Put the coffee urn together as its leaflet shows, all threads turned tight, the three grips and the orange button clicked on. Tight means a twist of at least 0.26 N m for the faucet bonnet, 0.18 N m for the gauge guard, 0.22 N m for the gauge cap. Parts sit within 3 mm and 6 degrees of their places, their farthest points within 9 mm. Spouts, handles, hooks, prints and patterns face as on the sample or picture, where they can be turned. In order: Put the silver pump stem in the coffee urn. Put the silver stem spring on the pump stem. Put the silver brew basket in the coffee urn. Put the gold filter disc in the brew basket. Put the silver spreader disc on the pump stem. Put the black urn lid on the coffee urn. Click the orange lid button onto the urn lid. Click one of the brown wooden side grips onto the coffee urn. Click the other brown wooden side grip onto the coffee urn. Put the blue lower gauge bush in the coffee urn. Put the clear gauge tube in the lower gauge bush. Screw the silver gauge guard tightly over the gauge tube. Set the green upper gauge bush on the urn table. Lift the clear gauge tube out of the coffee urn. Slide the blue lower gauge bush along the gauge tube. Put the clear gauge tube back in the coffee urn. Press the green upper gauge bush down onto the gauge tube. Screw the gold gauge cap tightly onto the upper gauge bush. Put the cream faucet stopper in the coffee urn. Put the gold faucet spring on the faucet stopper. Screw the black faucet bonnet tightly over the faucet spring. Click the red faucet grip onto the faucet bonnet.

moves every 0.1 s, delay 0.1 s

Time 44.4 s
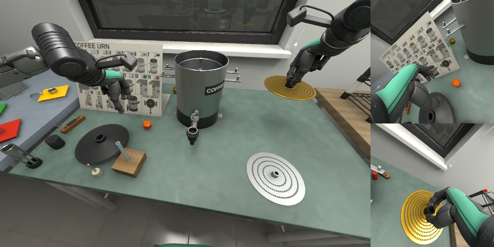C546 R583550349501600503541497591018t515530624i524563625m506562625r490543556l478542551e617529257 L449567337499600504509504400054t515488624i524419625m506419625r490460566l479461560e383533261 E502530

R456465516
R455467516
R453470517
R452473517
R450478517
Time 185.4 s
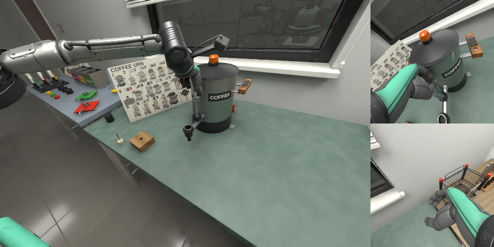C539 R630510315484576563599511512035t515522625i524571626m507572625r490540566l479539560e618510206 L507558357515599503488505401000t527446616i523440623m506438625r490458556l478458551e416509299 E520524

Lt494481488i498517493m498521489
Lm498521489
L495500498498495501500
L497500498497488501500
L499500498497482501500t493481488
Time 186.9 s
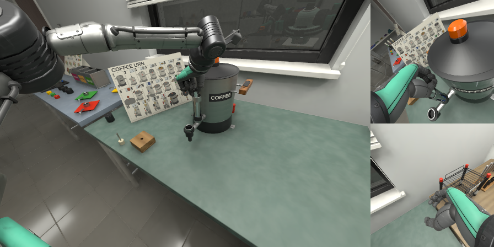C539 R630510315485576563599511511035t515522625i524571626m507572625r490540566l479539560e619511206 L505559361508599510560503420000t525443617i525438625m507448623r490458556l478458551e436504302 E520524

L506500498500479500500t493504501i499508497m499500499r500500503l500500502e526502502
L506500499500481500500t492528507i501495500m499486502r500503508l501503505e526503502
L506499499500483500500t491533507i501490500m499483502r500502506l500502504
L503500500500486500500t494529505m500482502
L500500501500489500500t497517502m500491501r500500502l500500502
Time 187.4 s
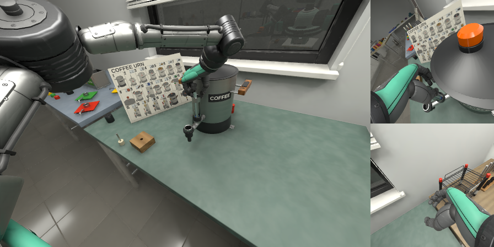C539 R630510315484576563599511511035t515522625i524571626m507572625r490540566l479539560e619511206 L507559362505599513583503444023t517470624i524431625m507433625r490459562l478461556e448505304 E520524

L499500502500492500500t499506500m500497500
L500499501500494500500t500501500m500501500r500500502
L501499499500496500500r500500502l501500502
L501500497
L500500495l500500502
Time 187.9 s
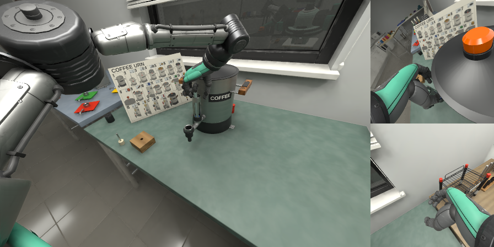C539 R630510315484576563599511512035t515522625i524571626m507572625r490540566l479539560e619511206 L507559362503599513589503454036t515479624i524428625m507427625r490460565l479461558e453506304 E520524

L499500494l500500501
L497499493
L496499492
L495499492
L496500492
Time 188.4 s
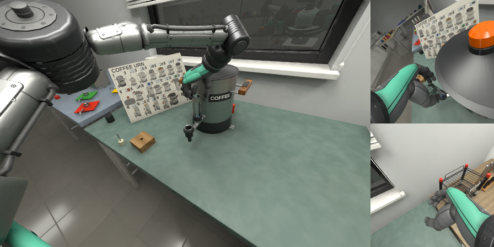C539 R630510315484576563599511512035t515522625i524571626m507572625r490540566l479539560e619511206 L506559359503599513589503454036t515479625i524428625m507428625r490460566l479461560e451506304 E520524

L497500494
L498500496
L499499498
hold
hold
hold
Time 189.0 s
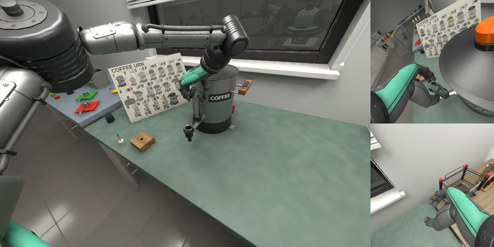C539 R630510315484576563599511512035t515522625i524571626m507572625r490540566l479539560e619511206 L505559357503599513589503454036t515479625i524428625m507428625r490460566l479461560e449505304 E520524

Lt500494500i500504500m500505500
L500501499
Lt500495500i500504500m500506500
L500500499501501500500t500498500i500504500m500506500
L499499500501508500500t500501500i500504500m500506500
L499500501500515500500t500493498i499503499m500503498e484494497
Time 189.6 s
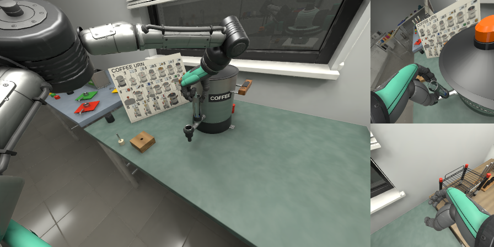C539 R630510315484576563599511512035t515522625i524571626m507572625r490540566l479539560e619511206 L505559357503599514588504453026t515474625i524433625m507435626r490460566l479461560e448505304 E520524

L499500501500520500500t502475492i498510497m499510495r500500498l500500498
L500499501500521500500t504462484i498516494m499515492r500500497l501500497
L499499501500520500500t503469489i498514496m499512495
L499499502500520500500t503467487i498516495m500514494r500500497l501499497
L499499502500521500500t503464484i497518494m500515493r500500497
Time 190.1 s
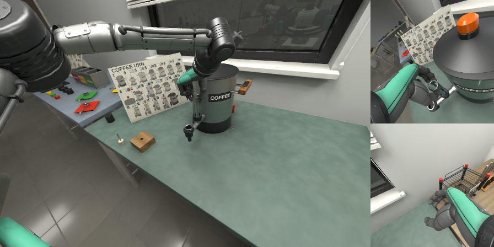C539 R630510315484576563599511512035t515522625i524571626m507572625r490540566l479539560e619511206 L505559357507599511567504426021t517472624i524434625m505437624r490460563l479461557e439503303 E520524

L499499502500519500500t503460480i497520492m500516492l500500498
L500499502500512499500t502460480r500500497l500500498
Ll500500498
Lt500460481m500515493r499499497l500499498
hold
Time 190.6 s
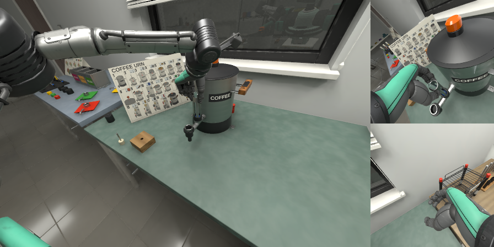C539 R630510315484576563599511512035t515522625i524571626m507572625r490540566l479539560e619511206 L505559356510599509550503413020t519471624i523433625m505438624r490459558l479460553e432505302 E520524

Lt499461480l500499499
L500499502501504500500r500499499l500499499e497497498
L500499502501510500500
L499499502501515499500
L499499502501517499500t498461481r500499499
L499499502501514500500
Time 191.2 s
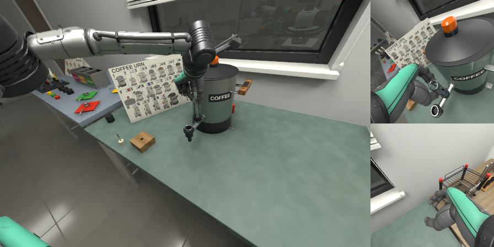C539 R630510315484576563599511512035t515522625i524571626m507572625r490540566l479539560e619511206 L504560356511599509540504408020t519471624i523433625m505438624r490458557l478458551e428505302 E520524

L500499502500508500500
Lt497461481
hold
hold
L500499502500508499500t496461481
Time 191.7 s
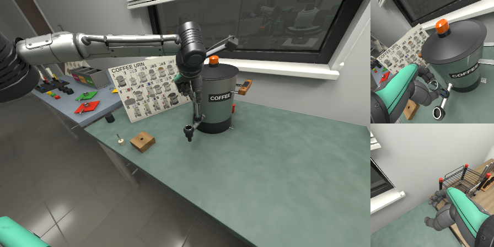C539 R630510315484576563599511512035t515522625i524571626m507572625r490540566l479539560e619511206 L504559356512599507527504404020t518471624i523433625m505438624r490458556l478458551e424506301 E520524

L499499502500516499500
L499499502500521499500e481505495
L500499502500520500500t499462481i498522492m500513494
L503499500500514500500t515471486i498522493m500514493
L504499497500506500500t514483492i498520493
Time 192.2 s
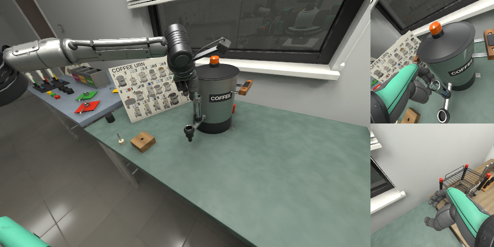C539 R630510315485576563599511512035t515522625i524571626m507572625r490540566l479539560e620511206 L504560357514599504504504400000t504449615i523437624m506444622r490458556l478458551e418508299 E520524

Lm498515493
Lt512483491i497520492m495517492
Lt512483491m496519491
L502499496t512487493i497517493m497516492
L498500498499499500500t508504502i498505498m496506496r500501502l500500502
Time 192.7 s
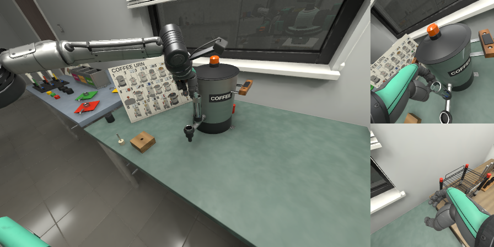C539 R630510315485576563599511512035t515522625i524571626m507572625r490540566l479539560e619511205 L503559358514599504500504400000t507446615i524441624m510442624r490458556l478458551e417509298 E520524

L494500498499498500500t506525508i500491501m500491500r500502507l501503505
L492500497499496500500t502532508i501487501m501487500r500501505l500502504
L493501495499492500500t504537509i500486502r500501503l500501503
L496500495500486500500t507529504i500493501r500500502l500500502
L498500495500483501500t505508501i500498500
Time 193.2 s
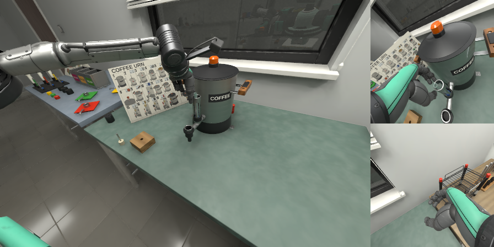C539 R630510315484576563599511512035t515522625i524571626m507572625r490540566l479539560e619511206 L500559358514599504505503400030t511474624i524429625m507430625r490459562l478461556e415509299 E520524

L500500495500481501500t501497499r500500502l501500502
L501499495500479500500t499493499r500500502e519490503
L503499494500479500500r500500502l500500502e522489503
L504499495500479500500t500498500r500500502
L506499496500479500500l500500501
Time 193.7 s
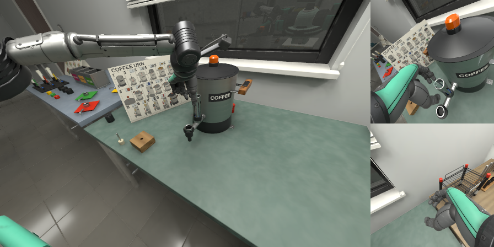C539 R630510315484576563599511512035t515522625i524571626m507572625r490540566l479539560e619511206 L500559356512599508538503407037t515480624i524427625m506428625r490459565l479461559e423505300 E520524

L507500498500479501500
L508500500500480501500
L508500502500480500500
L507501503500480500500e529499503
L506503503500480500500
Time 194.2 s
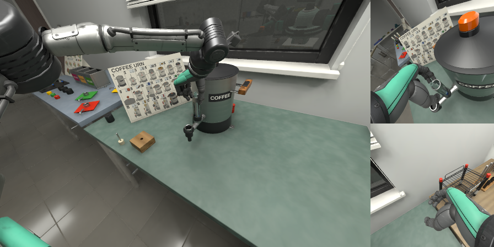C539 R630510315484576563599511511035t515522625i524571626m507572625r490540566l479539560e619511206 L503559355508599512568503427036t515479624i524427625m506428625r490460566l478461560e436504303 E520524

L504505503500479500500
L503507502500480500500
L502509501500483500500
L501508501500487500500
L500506500500491500500
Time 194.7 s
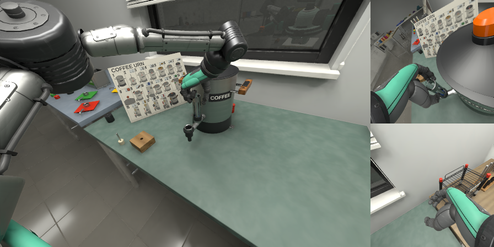C539 R630510315484576563599511511035t515522625i524571626m507572625r490540566l479539560e619511206 L505562357504599514589503454036t515479624i524427625m506428625r490460566l478461560e449506304 E520524

L500503500500495500500
L500501500500498500500
hold
hold
Lt500496500i500506500m500504500
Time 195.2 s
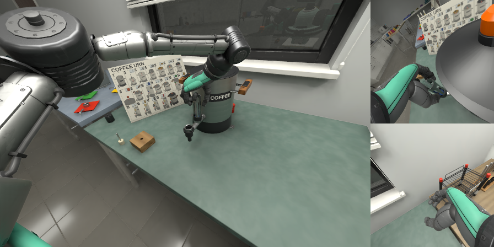C539 R630510315484576563599511512035t515522625i524571626m507572625r490540566l479539560e619511206 L505564357502599514593503462036t515479624i524427625m506428625r490460566l478461560e452508305 E520524

L500499499
Lt500496500i500506500m500504500
Lt500497500i500506500m500504500
L499500500500501500500t500497500i499501499m500505500
L500500499500503500500t500497500i499500499m500499500
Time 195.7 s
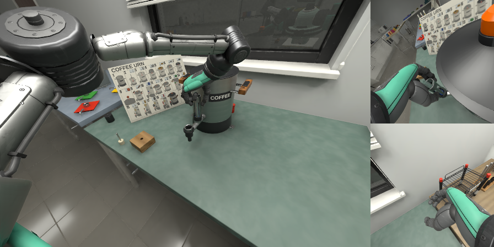C539 R630510315484576563599511512035t515522625i524571626m507572625r490540566l479539560e619511206 L505564357502599514593503462025t515474624i524434626m506433625r490460566l478461560e452508305 E520524

L500500499500507500500t500496500
L500499500500512500500t500493498i499506499m500505498r500500499e491493498
L499499500500514500500t501480493i498515496m499514495r500500497l501500498
L499499499500514500500t502473490i498517495m499517494
L500499499500509500500t501472489i498517495m499516494r500500497l501500497
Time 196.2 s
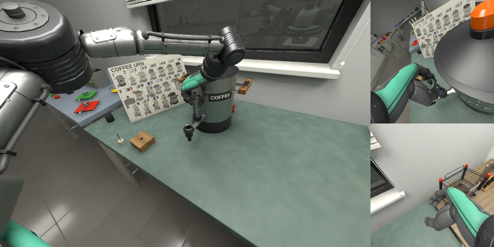C539 R630510315484576563599511512035t515522625i524571626m507572625r490540566l479539560e619511206 L505564357504599513585503448019t518469623i523435625m506435625r490460564l479461559e448506304 E520524

Lt500469487i498518494m500516493r500500497
L501499499500501500500t500466484i498520493m500517492r500500497l501500497
Lt500464482i497520492m500518491r500500497
Lt502463481i497517493m498522489r500500497l500500498
L498499498500502500500t503464482i497517493m498522490l500500498
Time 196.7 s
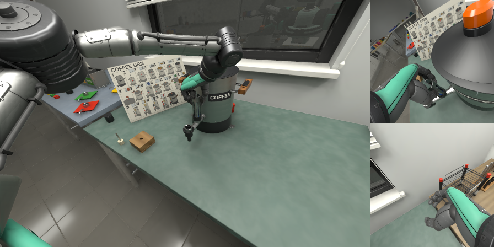C539 R630510315484576563599511512035t515522625i524571626m507572625r490540566l479539560e619510206 L505564357505599513582504442013t516466623i524441624m507436625r491460560l480461555e445505304 E520524

L498499498500508500500m500523489r500499498l500500498
L499499499500512500500
L500499500500513500500
L500499501500513499500t497463481m496519491r499499499l500499499
L501499501501513499500
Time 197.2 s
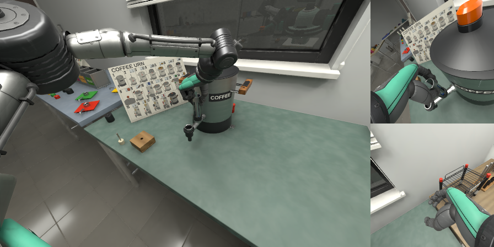C539 R630510315484576563599511512035t515522625i524571626m507572625r490540566l479539560e619511206 L505564357506599512572504431012t522467623i525441624m509438625r491459558l479461552e442505304 E520524

L501499501501510499500t495461480i496518493m497521490r499499499l500499499
L500499500500506499500
Li496521492r500499499l500499499
Li496515493m506523487
hold
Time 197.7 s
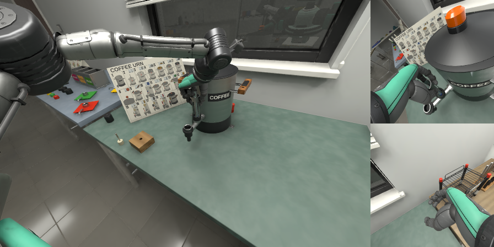C539 R630510315484576563599511512035t515522625i524571626m507572625r490540566l479539560e618510205 L506564357508599511563504422009t516465623i525443624m499439625r490458556l478459551e438505303 E520524

Lt499472487i496512495m505519490
L498499500t497490496i497506498m500507497
L499499501500500498500t497501500i498502500m496500500
L500499501t497501500i499502499m496499500
Lt498501500i500500499m498498500
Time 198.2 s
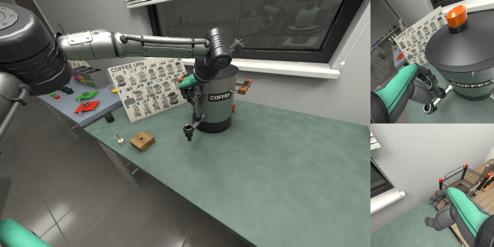C539 R630510315484576563599511512035t515522625i524571626m507572625r490540566l479539560e619511206 L506564358509599511563503422013t518468624i525441625m500438626r490457556l478459551e438505304 E520524

L498500499500498500500t498501499i500499499
L497500498500497500500t498505500i500493500m500494500r500502502l500501502
L496498498500493500500t497509500i500488500m504490499r500501504l500501503
L496494497500489500500t497510501i498488501m506493500l501502506
L497491498500487500500t497508500i498495500m505498500r500501506e511494498
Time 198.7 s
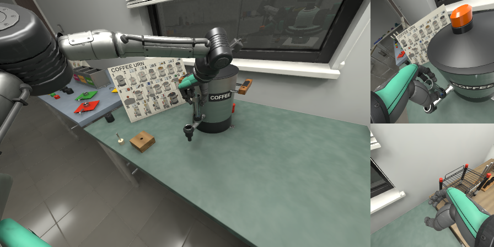C539 R630510315484576563599511512035t515522625i524571626m507572625r490540566l479539560e619511206 L506563357508599512568503427030t516475624i525431625m501429625r490459559l478460553e439505304 E520524

L499489498500486500500t499502500i499500500m503501500l500500503
L499490498500487500500t500499500m502501500r500501505l500500503
L500492498500489500500t501497500r500500502
Lr500500502
hold
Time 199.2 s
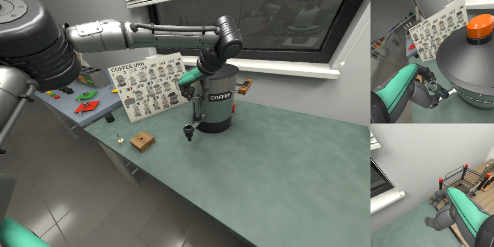C539 R630510315484576563599511512035t515522625i524571626m507572625r490540566l479539560e619511206 L505559357506599514582503443034t515478624i524429625m506429625r490460565l478461559e444504303 E520524

hold
L500499500
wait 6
L500500499499499500500t500496501i500504501m500505500
hold
Lt500496500i500505500m500505500
L499499500500501500500t500494500i500503500m500505500
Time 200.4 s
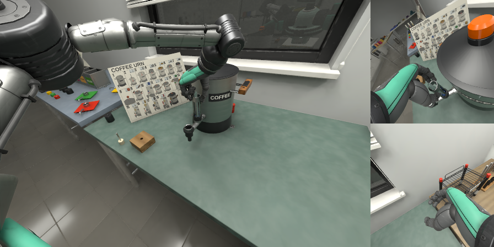C539 R630510315484576563599511512035t515522625i524571626m507572625r490540566l479539560e619511206 L505559357505599513582503443028t515475625i524432626m506432626r490460566l478461559e445504303 E520524

L499499500500507500500t500492498i499506499m500504499
L499499500500513500500t502476492i498513496m500510495r500500498l501500498
L499499500500517500500t503468487i497517494m499514493r500500497
L499499501501518500500r500500497l501499497
L499499501501517500500t502467486i498519493m500514494r500500497
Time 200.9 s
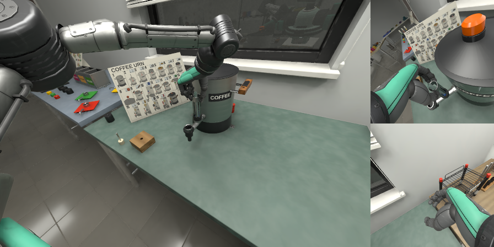C539 R630510315484576563599511512035t515522625i524571626m507572625r490540566l479539560e619511206 L505559356507599512573503432022t516472624i524434626m506436625r490460564l479461558e440504303 E520524

L499499501500515500500t501464484i498521493m501515494r500500497l501500498e484498497
L500499501500509500500t501460481i497523492m500516493r500500497l500500498
Lt499458479i496523491m500517492r500500497l500500498
Lr500500497l500500498
Lt498458479r500499497l500499498
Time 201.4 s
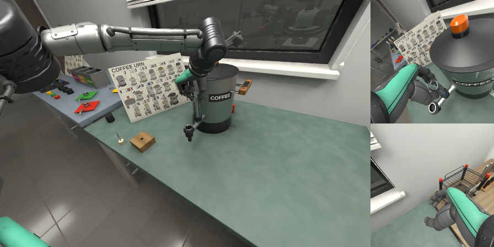C539 R630510315484576563599511512035t515522625i524571626m507572625r490540566l479539560e619511206 L505559357509599510558503419020t520471624i524434626m505438624r490460560l479460554e435503302 E520524

hold
L500500500500500500500
Lt497458479m499516492r499499499l500499499
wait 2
L500500500500500500500t496459479r500498499
hold
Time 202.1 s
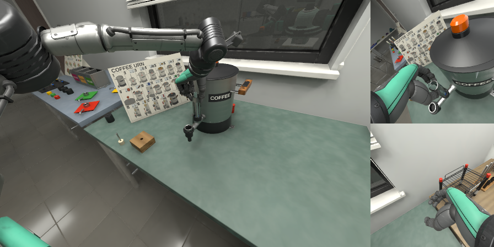C539 R630510315484576563599511512035t515522625i524571626m507572625r490540566l479539560e619511206 L505559356509599510559503419020t520471624i524434626m505438624r490458556l478458551e435503302 E520524

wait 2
Lt498470488i498517494m501511495
Lt498491498i499505499m500503499
Lt500501500i500499500m500499500
Lt499501500i499499500m500499500
Lt499501500i500498500m500498500
Lt499501500i500498500m500498500
Lt498506499i500495500m500494500r500501502l500501501
Lt497507499m501492500r500503503l501502503
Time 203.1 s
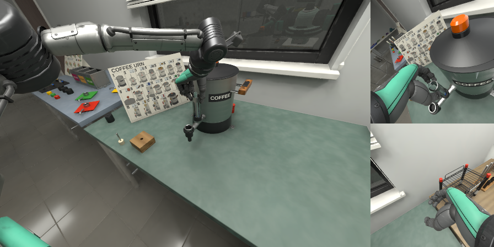C539 R630510315484576563599511512035t515522625i524571626m507572625r490540566l479539560e619511206 L505559356509599510559503419026t520474625i524431626m505435625r490457556l478458551e435503302 E520524

Lt497504500m501495501r500502506l501503504
Lt497501500i500500499r500501505l501501505
Lt498499500m501500500r500501504
Lr500501503l500500503
Lr500500502
